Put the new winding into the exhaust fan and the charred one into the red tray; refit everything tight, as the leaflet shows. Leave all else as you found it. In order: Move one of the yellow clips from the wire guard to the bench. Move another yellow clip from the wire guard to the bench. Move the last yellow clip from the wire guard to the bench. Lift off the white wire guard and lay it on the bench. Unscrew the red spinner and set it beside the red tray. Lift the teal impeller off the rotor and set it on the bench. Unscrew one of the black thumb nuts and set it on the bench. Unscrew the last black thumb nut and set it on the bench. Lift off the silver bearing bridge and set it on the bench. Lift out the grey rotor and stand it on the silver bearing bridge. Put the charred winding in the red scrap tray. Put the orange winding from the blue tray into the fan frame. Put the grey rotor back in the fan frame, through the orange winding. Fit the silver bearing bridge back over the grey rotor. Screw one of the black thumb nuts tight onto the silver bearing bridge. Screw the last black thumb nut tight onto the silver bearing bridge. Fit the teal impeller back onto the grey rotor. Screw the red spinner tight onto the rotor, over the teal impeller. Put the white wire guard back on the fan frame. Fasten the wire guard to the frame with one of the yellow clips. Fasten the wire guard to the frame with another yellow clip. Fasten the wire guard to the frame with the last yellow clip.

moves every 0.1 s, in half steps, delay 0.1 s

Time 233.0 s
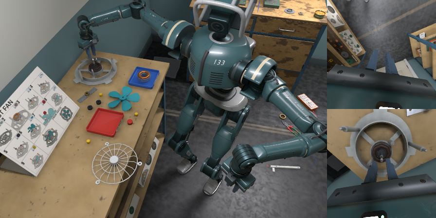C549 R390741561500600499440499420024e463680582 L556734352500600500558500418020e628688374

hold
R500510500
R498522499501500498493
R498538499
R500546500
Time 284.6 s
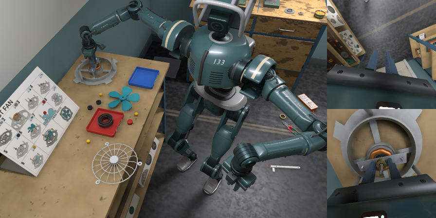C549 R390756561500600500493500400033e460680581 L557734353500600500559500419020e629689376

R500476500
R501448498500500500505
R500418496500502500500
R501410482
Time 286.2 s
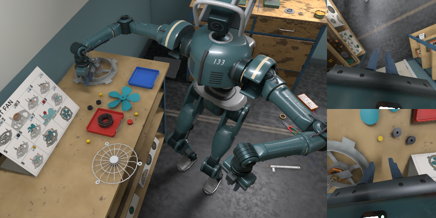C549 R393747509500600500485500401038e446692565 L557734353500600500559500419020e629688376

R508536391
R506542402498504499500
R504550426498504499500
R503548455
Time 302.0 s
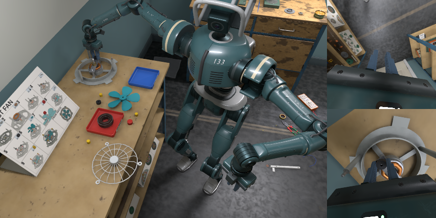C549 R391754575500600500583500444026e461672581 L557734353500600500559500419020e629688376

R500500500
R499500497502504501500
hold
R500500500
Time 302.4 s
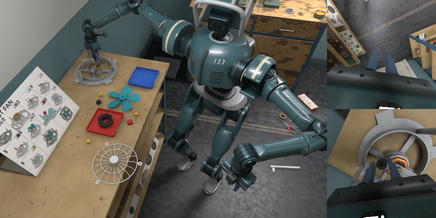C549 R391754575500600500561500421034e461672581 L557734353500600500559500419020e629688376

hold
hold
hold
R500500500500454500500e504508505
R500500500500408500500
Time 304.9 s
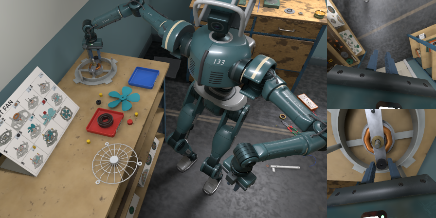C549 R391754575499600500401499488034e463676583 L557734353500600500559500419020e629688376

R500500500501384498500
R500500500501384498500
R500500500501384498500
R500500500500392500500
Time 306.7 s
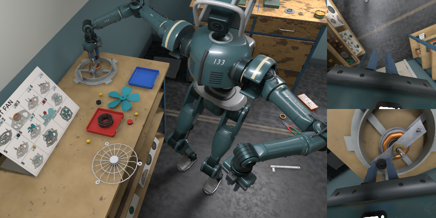C549 R391754575500600500434500425026e463678583 L557734353500600500559500419020e629689376

R502500501500616500500
R502500501499616502500
R500500500499616502500e502498501
R500500500499616502500
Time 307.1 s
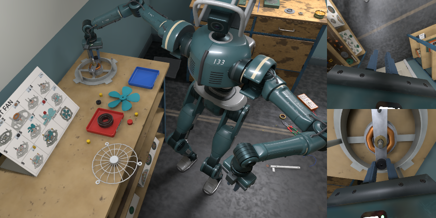C549 R391754575500600500400500498026e462676583 L557734353500600500559500419020e629688376

R502500501499616502500
R502500501501616503500
R502500501502618501500e502498501
R502500501502618501500
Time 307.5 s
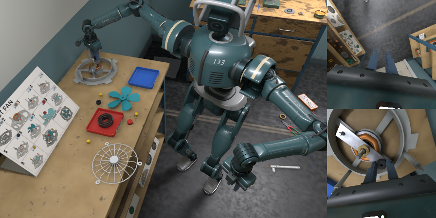C549 R391754575500600500431500573026e462676583 L557734353500600500559500419020e629689376

R502500501502616501500
R502500501502616501500
R502500501502616501500
R502500501502616501500
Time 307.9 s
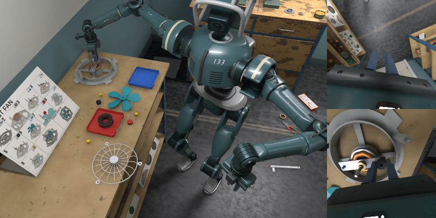C549 R391754575500600500508500600026e462675582 L557734353500600500559500419020e629688376

R502500501500616500500e498498499
R502500501500616500500
R502500501500618500500
R502500501500618500500
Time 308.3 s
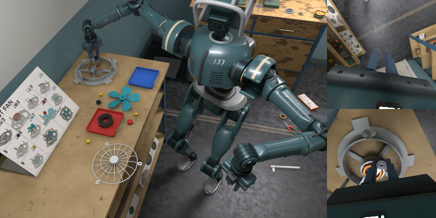C549 R391755575500600500579500561026e462674582 L557734353500600500559500419020e629688376

R502500501500616500500
R502500501500616500500e500500500
R500500500500618500500
R500500500500616500500
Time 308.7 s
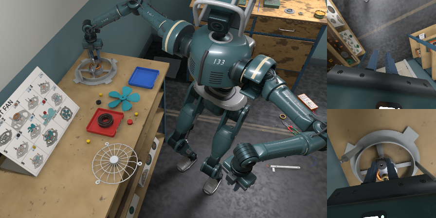C549 R391755575500600500598500482026e461673581 L557734353500600500559500419020e629688376

R500500500500608500510
R502500501500570500508
R502500501500528500500
hold
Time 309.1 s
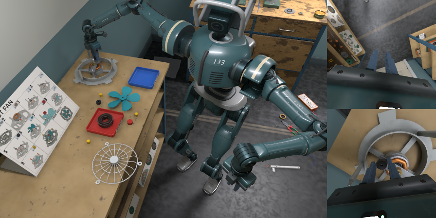C549 R391755575500600500563500422034e461672581 L557734353500600500559500419020e629689376

R499500497500500500500
hold
hold
hold
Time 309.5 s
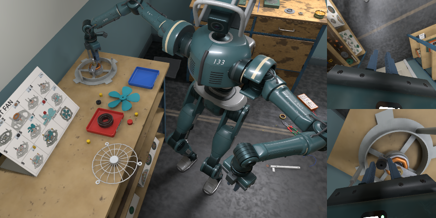C549 R391755575500600500561500421034e461672581 L557734353500600500559500419020e629689376

R500500500500454500500
R500500500500408500500
R500500500500384500500
R500502500500384500500e503512506
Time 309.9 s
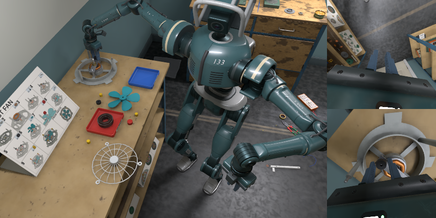C549 R391754575500600500583500444034e461672581 L557734353500600500559500419020e629689376

R500502500500384500500
R500500500500384500500
R501500503502384501500
R499498502500384500500
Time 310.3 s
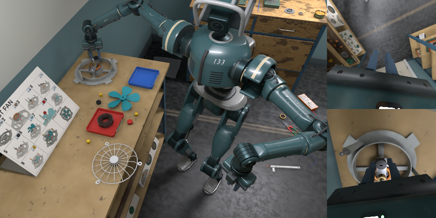C549 R391755575500600500597500523034e462674582 L557734353500600500559500419020e629688376

R500500500501384498500
R500500500501384498500
R500500500500382500500
R500500500500384500500e504508505
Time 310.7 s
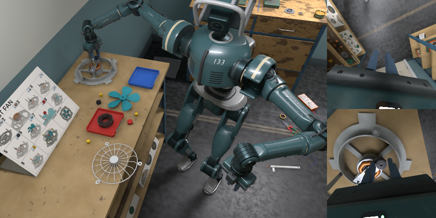C549 R391755575500600500548500588034e462675582 L557734353500600500559500419020e629688376

R500500500500384500500
R500500500500384500500
R500500500500384500500
R500500500500382500500
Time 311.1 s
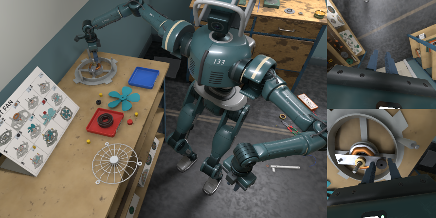C549 R391755575500600500467500594034e462676583 L557734353500600500559500419020e629688376

R500500500500384500500
R500500500500384500500
R500500500500384500500e504510505
R500500500501384498500
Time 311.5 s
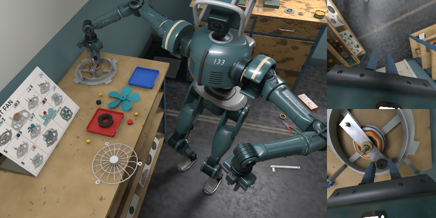C549 R391755575499600500408499539034e463676583 L557734353500600500559500419020e629688376

R500500500501384498500
R499500502500384500500
R500500500500382500500
R500500500500384500500
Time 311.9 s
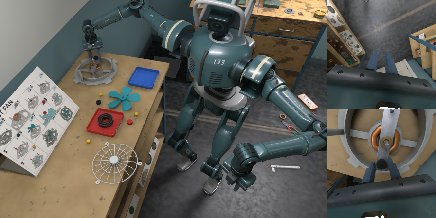C549 R391755575500600500409500458034e463677583 L557734353500600500559500419020e629689376

R500500500500384500500
R500500500500392500500
R500500500500430500500
R500500500500472500500
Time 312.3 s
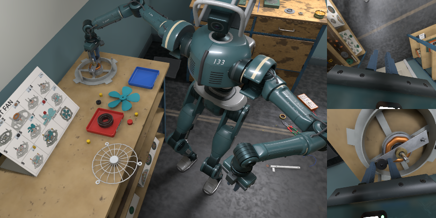C549 R391755575499600499468499405034e463677583 L557734353500600500559500419020e629689376

hold
R500500500500500500466
hold
hold
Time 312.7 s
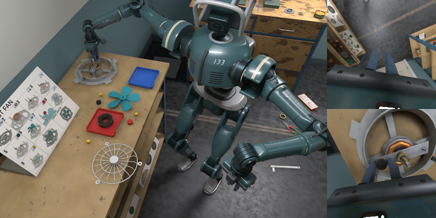C549 R391755575499600499481499402033e463677583 L557734353500600500559500419020e629689376

hold
hold
hold
R500500500500546500500e499506502
R500500500500594500500
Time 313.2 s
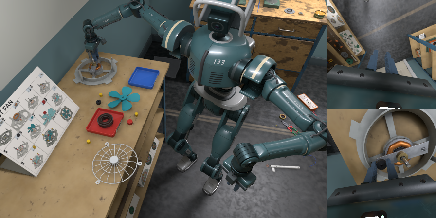C549 R391755575499600499481499402026e463677583 L557734353500600500559500419020e629689376

R500500500500616500500
R500500500500616500500
R499500502500616500500
R499500502500616500500
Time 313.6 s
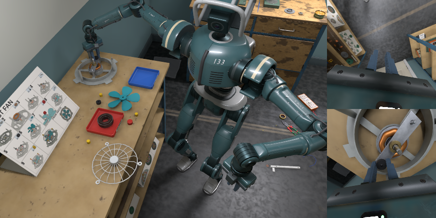C549 R391755575499600500420499440026e463677583 L557734353500600500559500419020e629688376

R501500503500616500500
R501500503500616500500e502502501
R502500501500616500500
R502500501500618500500
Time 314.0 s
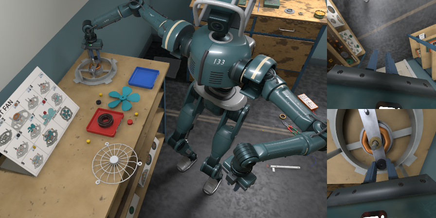C549 R391755575500600500402500519026e462677583 L557735353500600500559500419020e629688376

R502500501499618502500
R502500501499616502500
R502500501500616500500
R502500501500618500500
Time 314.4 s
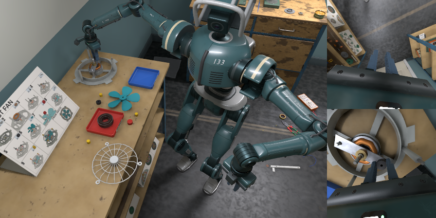C549 R391755575499600500448500585026e462676583 L557734353500600500559500419020e629688376

R502500501500616500500e502500501
R502500501500616500500
R503500499500616500500
R503500499500616500500
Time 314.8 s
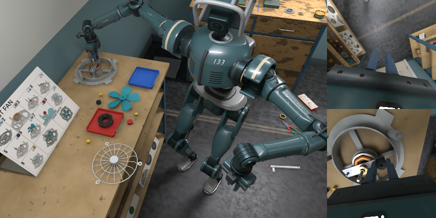C549 R391755575500600500529500596026e462676582 L557734353500600500559500419020e629688376

R503500499499616502500
R503500499499618502500
R503500499499618502500
R503500499499616502500e500496500
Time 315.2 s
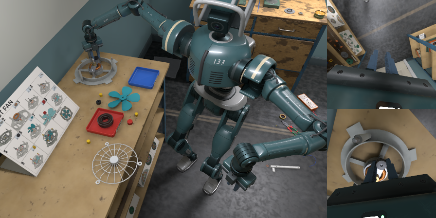C549 R391755575500600500590500543026e461674582 L557734353500600500559500419020e629688376

R501500498499616502500
R501500498499616502500
R501500498499616502500
R501500498499608502510e502496501
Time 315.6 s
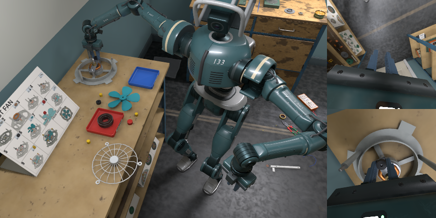C549 R391755575500600500592500462026e461673581 L557734353500600500559500419020e629688376

R500500500499570502508
R500500500501528503500
hold
R499500497500500500500
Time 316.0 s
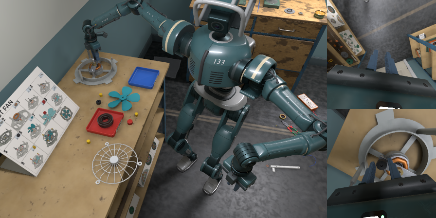C549 R391755575500600500561500421034e461672581 L557734353500600500559500419020e629688376

hold
R500500500
hold
hold
R500500500500456500500
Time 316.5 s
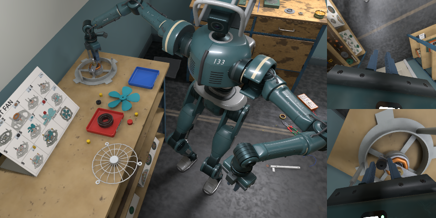C549 R391755575500600500561500421034e461672581 L557734353500600500559500419020e629688376

R500500500500410500500
R500500500500390500500
R500500500501390498500
R500500500501388498500
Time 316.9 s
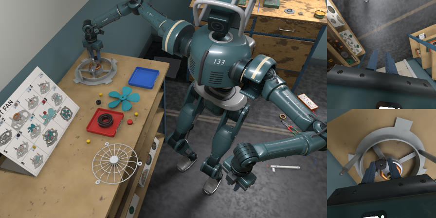C549 R391755575500600500595500469034e461673581 L557734353500600500559500419020e629688376

R498500499500388500500
R500500500500390500500e504508505
R500500500500390500500
R500500500500388500500
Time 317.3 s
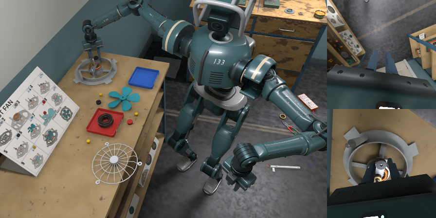C549 R391755575500600500589500546034e462674582 L557734353500600500559500419020e629688376

R502500501500388500500
R500500500500390500500
R500500500500390500500
R500500500500388500500
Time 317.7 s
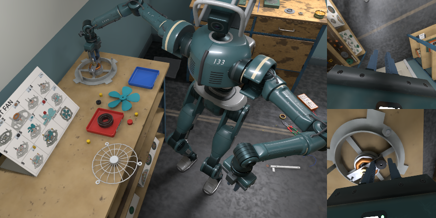C549 R391755575500600500529500596034e462675582 L557734353500600500559500419020e629688376

R500500500500388500500e504508505
R499500502500390500500
R500500500500390500500
R500500500500390500500
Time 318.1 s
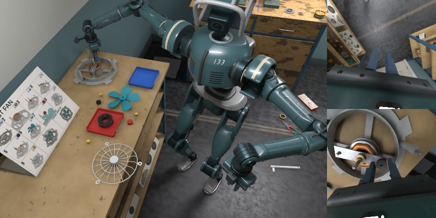C549 R391755575500600500452500587034e462676583 L557734353500600500559500419020e629688376

R500500500500388500500
R500500500500388500500
R500500500500388500500
R500500500500390500500e502508504
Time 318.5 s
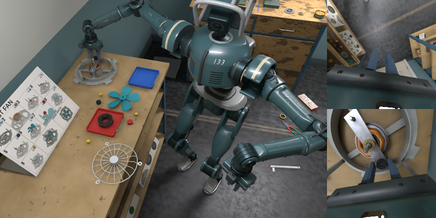C549 R391755575500600500403500526034e462676583 L557734353500600500559500419020e629688376

R500500500502390501500
R500500500500390500500
R500500500501388498500
R500500500501388498500
